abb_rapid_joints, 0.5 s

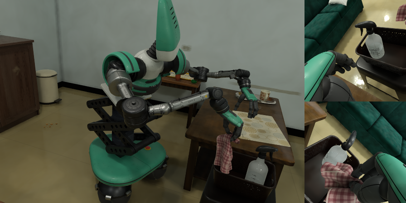R joints 100 31 -66 97 56 -72 31, 665 -19 681, 0 0 -100, 86 51 0, 0, tips 18 49 121, 23 60 128, 3 47 123, -12 47 121, -28 49 109. L joints 51 65 -11 107 82 -70 4, 604 302 681, -7 -22 -97, -93 36 -1, 86, tips 15 3 125, 21 -97 126, 4 -98 125, -12 -99 122, -28 -99 105. Torso joints 14. Base. Camera 955 -940 1183, -58 72 -38, 76 65 8
T_ROB_R: MoveAbsJ [99.7,31.3,-66.4,97.3,56.0,-72.0,30.6], vmax, fine, tool0;
T_ROB_R: g_MoveTo 0.0;
T_ROB_R: Set_thumb [17.6,49.3,120.9];
T_ROB_R: Set_index [22.7,60.4,127.9];
T_ROB_R: Set_middle [3.0,46.9,123.2];
T_ROB_R: Set_ring [-12.3,47.3,121.1];
T_ROB_R: Set_little [-28.0,48.7,109.2];
T_ROB_L: MoveAbsJ [51.4,65.4,-11.0,107.3,82.4,-69.9,4.2], vmax, fine, tool0;
T_ROB_L: g_MoveTo 86.4;
T_ROB_L: Set_thumb [15.0,3.5,125.1];
T_ROB_L: Set_index [20.9,-97.5,125.6];
T_ROB_L: Set_middle [4.0,-98.4,125.3];
T_ROB_L: Set_ring [-12.3,-99.4,121.7];
T_ROB_L: Set_little [-27.9,-99.1,105.1];
Set_torso [13.8];
Set_base [0.0,0.0,0.0];

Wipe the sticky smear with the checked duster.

T_ROB_R: MoveAbsJ [99.9,29.8,-66.7,96.0,55.8,-71.2,29.3], vmax, fine, tool0;
T_ROB_R: Set_thumb [20.7,76.6,103.8];
T_ROB_R: Set_index [18.7,29.1,113.8];
T_ROB_R: Set_middle [5.3,41.3,119.3];
T_ROB_R: Set_ring [-12.3,47.2,121.1];
T_ROB_R: Set_little [-27.9,48.7,109.3];
T_ROB_L: MoveAbsJ [52.0,65.1,-11.3,106.5,83.4,-71.0,2.9], vmax, fine, tool0;
T_ROB_L: g_MoveTo 88.5;
T_ROB_L: Set_thumb [14.9,5.2,124.6];
T_ROB_L: Set_index [20.9,-98.7,124.7];
T_ROB_L: Set_middle [3.9,-98.6,125.3];
T_ROB_L: Set_ring [-12.4,-100.0,121.8];
Set_base [-0.1,0.0,0.0];
